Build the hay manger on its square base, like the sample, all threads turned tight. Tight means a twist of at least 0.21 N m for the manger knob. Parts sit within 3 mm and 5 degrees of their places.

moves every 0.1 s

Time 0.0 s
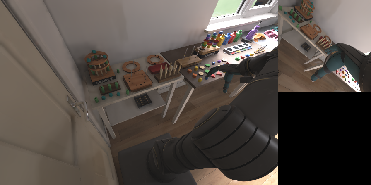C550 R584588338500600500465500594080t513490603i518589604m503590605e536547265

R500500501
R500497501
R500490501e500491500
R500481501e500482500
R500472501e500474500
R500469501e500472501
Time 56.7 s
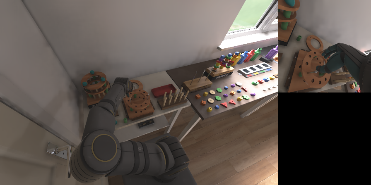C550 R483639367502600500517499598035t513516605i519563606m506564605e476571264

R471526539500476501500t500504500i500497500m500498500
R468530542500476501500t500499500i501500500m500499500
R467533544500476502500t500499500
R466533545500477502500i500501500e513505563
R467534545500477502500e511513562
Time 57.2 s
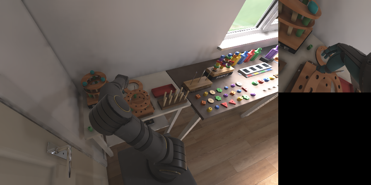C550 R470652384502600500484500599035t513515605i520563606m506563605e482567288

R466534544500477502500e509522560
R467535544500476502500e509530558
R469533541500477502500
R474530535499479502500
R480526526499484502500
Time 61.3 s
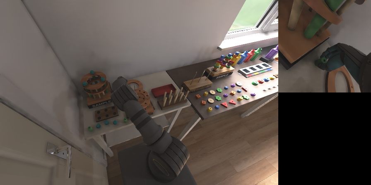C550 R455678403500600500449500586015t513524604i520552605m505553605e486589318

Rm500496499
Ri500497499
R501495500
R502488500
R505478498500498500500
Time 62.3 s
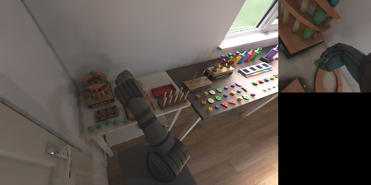C550 R461665401500600500439500579015t513524604i520551605m505553605e493576315

R542455483499477500500t500509498
R542455482499477500500t501510498i499496499m500494498
R542455483499477500500
R542455483499477500500
R541457484499478500500t500510497
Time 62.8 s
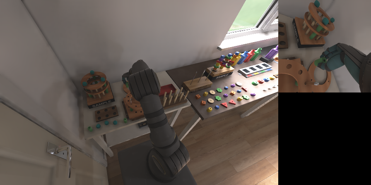C550 R479645394500600500416499554014t513525604i520552605m506552605e505564312

R537461485499479500500
R530472488499483500500
R521487492500489500500
R513498496
R506502498
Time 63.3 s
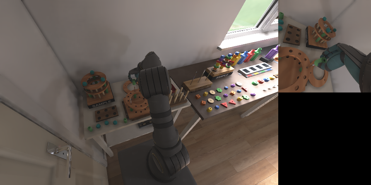C550 R490634389499600500406499535014t513525604i520552605m506552605e511560310

R502502499499499499500
hold
hold
hold
hold
R501500500502500500500
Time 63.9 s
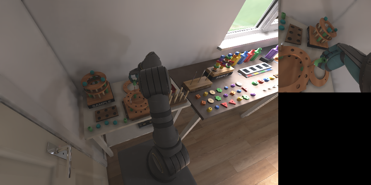C550 R491635389500600500406500534014t513525604i520552605m506552605e511560310

R501500500503500500500
R500501499504500500500
R500501499504500500500
R500503500
R500504500
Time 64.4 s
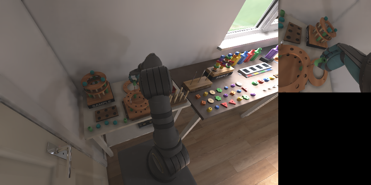C550 R491636389500600504406499534014t513525604i520552605m506552605e512559309

R500505501
R500506500
R500506500
R500506500
hold
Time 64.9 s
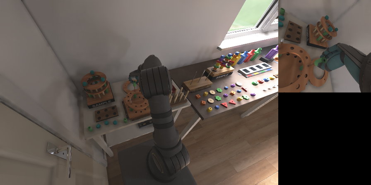C550 R491638389500600505406499533014t513525604i520552605m506552605e512560309

hold
R501501500
hold
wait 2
R501508500
R500518500
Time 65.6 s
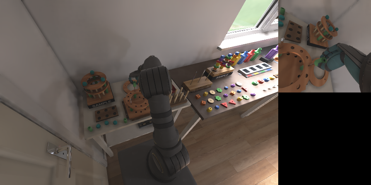C550 R491639389500600505406499533014t513525604i520552605m506552605e512560310

R500530501e494510511
R500535501m499493497
R500532500
R501525500
R501515500
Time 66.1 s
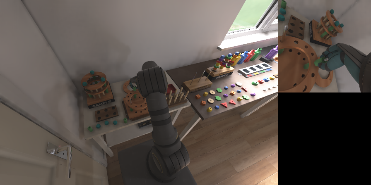C550 R491651389500600505406499533014t513525604i520552605m505552605e510564314

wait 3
Rt500507498i499497499m500495498
Rt500502500i500499500m500498500
Rt500499500i500501500m500501500
Rt500499500i500501500m500501500
Rt500498500i500502500m500502500
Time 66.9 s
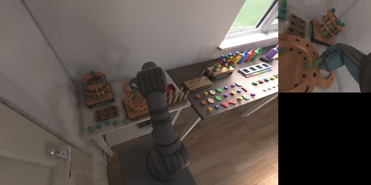C550 R491653389500600505406499533018t513523604i520553605m505554605e510565315

Rt500498500i500503500m500502500
Rt500495500i500507500m500507500
Rt500494500i500508500m500507500
hold
hold
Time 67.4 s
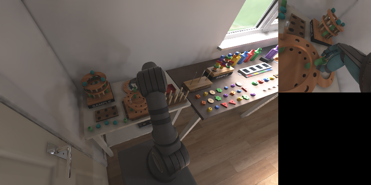C550 R491653389500600505406499533032t513517604i520562605m505562606e510565315

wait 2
Rm501501500
hold
R500499500
hold
R500498500
R500491500
R500482497t500499500i500501500m500501500
R497472487500499500500
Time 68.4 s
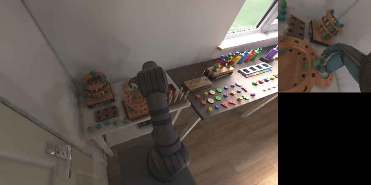C550 R491651388500600505406499533033t513516604i520562605m506563606e510564314

R492466475499498500500
R487469459499496500500
R483476447498495500500
R482483439498494500500
R480486436497493500500
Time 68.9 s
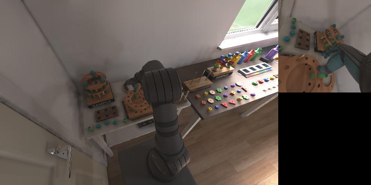C550 R486640372500600504404499529035t513516604i520563605m506563606e514553299

R480488435497493500500
R480492436497493500500
R481502439498493500500
R483514445498493500500
R487528457498495500500
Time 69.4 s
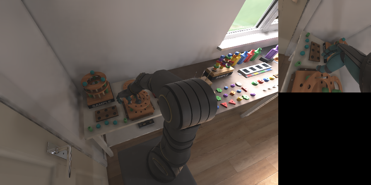C550 R478639345500600501402500519035t513516604i520563605m506563606e523547283

R490540470
R495549483
R498554491
R500555497
R500553500e466519536
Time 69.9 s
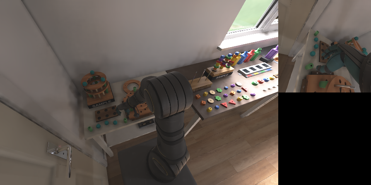C550 R476657338500600500401500517035t513516604i520563605m506563606e515549290

R501544501
R501533501
R501519501
hold
hold
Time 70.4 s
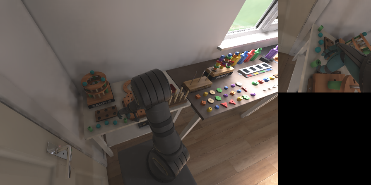C550 R476670338500600500402500517035t513516604i520563605m506563606e507555299

R500500500
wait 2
R501507500t500501500i500499500m500499499
R501515500t500506499i500497500m500497499
R501520501500499500500t500502500i500498500m500497500
R500520501t500503500m500499500
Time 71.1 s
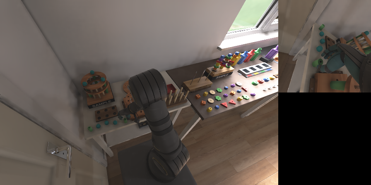C550 R476674338500600500401500517029t513519604i520561605m506561605e505557302

R500514500t500506499i499497499m499497499
Rt500501500i500499500m500499500
Rt500498500
Rt500500501i500499501m500499501
Rt500503500i500496500m500496500
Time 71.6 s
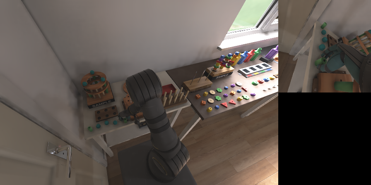C550 R476678338500600500401500516026t513521604i520559606m505559605e503560305

Rt500504500i500495500m500495500
Rt500504500i500494500m500495500
Rt500503500i500495500m500495500
Rt500503500i500494500m500495500
Rt500499500i500494500m500500499
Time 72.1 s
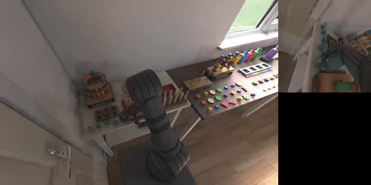C550 R476677338500600500401500516016t513523605i520551606m506553606e503560305

Rt500501500i500497500m500499500
Rt500506499i499499499m500497499
Rt501511497i499498498m500495498
Rt501510498
Ri500496499m499495499
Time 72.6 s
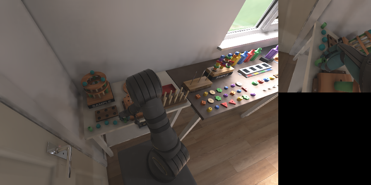C550 R476678338500600500401500516014t513525604i520551605m506553605e503560305

hold
hold
Ri499496499m500495498
hold
Rt501509498m500495498
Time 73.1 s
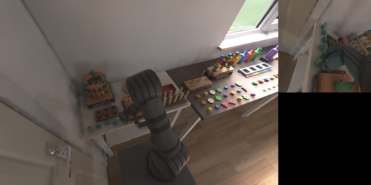C550 R476677338500600500401500516014t513525605i520550605m505552606e503559305

R501495501t501510497
R501486501
R501472502i499496499m500494498
R502456504t500510497
R505444509i499495498
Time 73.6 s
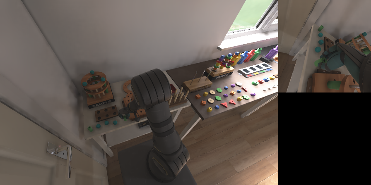C550 R476668339500600500401500516014t513525604i520550606m505552606e507555300

R509437516
R513436525t500511497m500493497
R517438533
R520443538500501500500
R521448539
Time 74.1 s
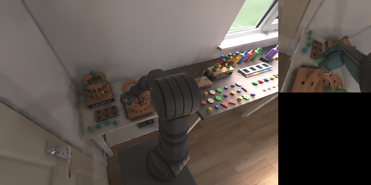C550 R481645349500600500401499517013t513525604i520550605m506552606e518548288

R518460534
R514477525
R508491515
R504498508
hold
